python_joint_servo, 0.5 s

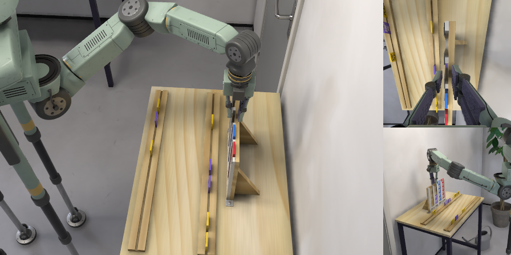R joints -18 117 88 77 64 98 -128, 743 -227 238, 0 0 -100, 92 -39 0, 20. Torso joints 618. Base. Camera 368 -939 1156, 20 59 -78, 95 -32 0
arm.servo_j([-0.320, 2.037, 1.533, 1.338, 1.118, 1.705, -2.230])
arm.gripper.move(0.020)
torso.move(0.618)
base.move(0.000, 0.000, 0.000)

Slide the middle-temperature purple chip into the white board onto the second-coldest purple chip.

arm.servo_j([-0.338, 2.032, 1.442, 1.373, 1.131, 1.771, -2.281])
